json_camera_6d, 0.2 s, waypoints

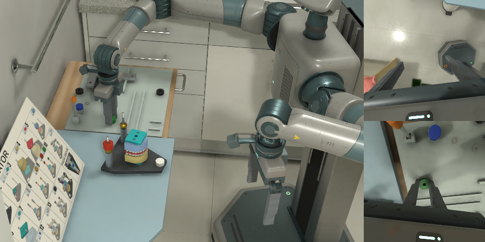R -248 -10 2022, -2 76 65, 34 -61 72, 29. L 193 191 1422, -3 76 65, -19 -65 74, 128. Base. Camera 1319, 3 -76 -65
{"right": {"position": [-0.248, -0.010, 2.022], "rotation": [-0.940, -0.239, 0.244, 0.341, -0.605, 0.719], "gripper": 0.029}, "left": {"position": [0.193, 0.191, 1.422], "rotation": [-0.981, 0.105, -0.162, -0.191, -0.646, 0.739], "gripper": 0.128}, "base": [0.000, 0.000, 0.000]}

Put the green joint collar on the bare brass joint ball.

{"right": {"position": [-0.246, -0.027, 2.006], "rotation": [-0.940, -0.240, 0.244, 0.342, -0.605, 0.719], "gripper": 0.000}, "left": {"position": [0.193, 0.191, 1.422], "rotation": [-0.981, 0.104, -0.163, -0.191, -0.645, 0.740], "gripper": 0.128}, "base": [0.000, 0.000, 0.001]}
